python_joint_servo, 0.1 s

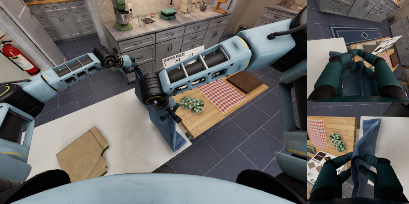R joints 119 14 -113 120 -83 85 153, 366 -67 354, 23 -32 -92, -54 74 -40, 0, tips 18 -12 128, 19 5 127, -19 8 128, -19 -8 128. L joints 78 42 -79 89 -116 47 -18, 666 121 376, 65 -37 -67, 12 -82 56, 0, tips 19 3 131, 19 -6 132, -19 -9 130, -19 4 131. Torso joints 851. Base. Head 0 54. Camera 128 1 761, 58 0 -81, 0 -100 0
right.servo_j([2.073, 0.240, -1.965, 2.097, -1.447, 1.486, 2.675])
right.gripper.move(0.000)
right.move_thumb(0.018, -0.012, 0.128)
right.move_index(0.019, 0.005, 0.127)
right.move_middle(-0.019, 0.008, 0.128)
right.move_ring(-0.019, -0.008, 0.128)
left.servo_j([1.356, 0.734, -1.381, 1.552, -2.023, 0.816, -0.313])
left.gripper.move(0.000)
left.move_thumb(0.019, 0.003, 0.131)
left.move_index(0.019, -0.006, 0.132)
left.move_middle(-0.019, -0.009, 0.130)
left.move_ring(-0.019, 0.004, 0.131)
torso.move(0.851)
base.move(0.000, 0.000, 0.000)
head.move(0.000, 0.949)

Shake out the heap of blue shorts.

right.servo_j([2.026, 0.139, -1.982, 2.080, -1.483, 1.461, 2.755])
right.move_thumb(0.019, 0.007, 0.118)
right.move_index(0.019, -0.020, 0.110)
right.move_middle(-0.019, -0.020, 0.110)
right.move_ring(-0.019, 0.021, 0.109)
left.servo_j([1.306, 0.807, -1.390, 1.602, -2.031, 0.776, -0.319])
left.move_thumb(0.019, -0.021, 0.114)
left.move_index(0.019, 0.032, 0.102)
left.move_middle(-0.019, 0.024, 0.107)
left.move_ring(-0.019, -0.032, 0.103)
head.move(-0.002, 0.948)
